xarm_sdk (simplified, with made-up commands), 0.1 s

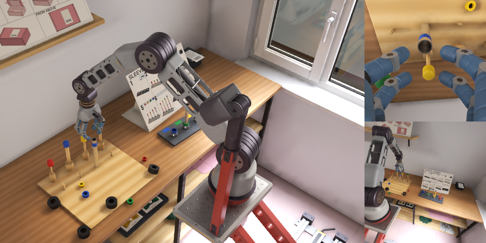R 858 141 203, 0 0 -100, 8 100 0, 36, tips 18 -26 147, 18 26 146, -18 26 146, -18 -26 146. Base. Camera -217 962 1425, 45 -61 -65, -77 -64 6
arm.set_servo_cartesian([858.5, 141.1, 203.4, -179.9, -0.1, 175.2])
arm.set_gripper_position(242)
arm.move_thumb(18.3, -26.0, 146.5)
arm.move_index(18.4, 25.8, 146.5)
arm.move_middle(-18.4, 25.5, 146.3)
arm.move_ring(-18.4, -26.2, 146.4)
base.move(0.0, 0.0, 0.0)

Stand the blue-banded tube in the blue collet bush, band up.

arm.set_servo_cartesian([858.9, 140.3, 180.4, -180.1, -0.2, 175.4])
arm.set_gripper_position(229)
arm.move_thumb(18.3, -24.0, 146.5)
arm.move_index(18.4, 25.1, 146.4)
arm.move_middle(-18.4, 25.1, 146.4)
arm.move_ring(-18.4, -25.2, 146.4)
base.move(0.0, -0.1, 0.0)
